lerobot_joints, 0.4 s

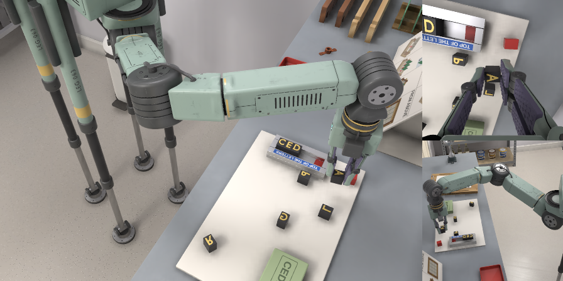R joints 30 110 -86 78 -72 98 -72, 791 109 86, 0 0 -100, 85 52 0, 23. Torso joints 591. Base. Camera 996 -419 786, -48 42 -77, 66 75 0
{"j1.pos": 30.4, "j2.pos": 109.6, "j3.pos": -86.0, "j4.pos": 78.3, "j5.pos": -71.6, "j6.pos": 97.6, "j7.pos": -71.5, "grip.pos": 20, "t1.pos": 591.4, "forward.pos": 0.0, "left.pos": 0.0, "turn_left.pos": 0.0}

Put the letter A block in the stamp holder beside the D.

{"j1.pos": 34.3, "j2.pos": 112.6, "j3.pos": -85.4, "j4.pos": 86.6, "j5.pos": -67.4, "j6.pos": 95.6, "j7.pos": -25.7, "grip.pos": 16, "t1.pos": 590.2, "forward.pos": 0.0, "left.pos": 0.0, "turn_left.pos": 0.0}
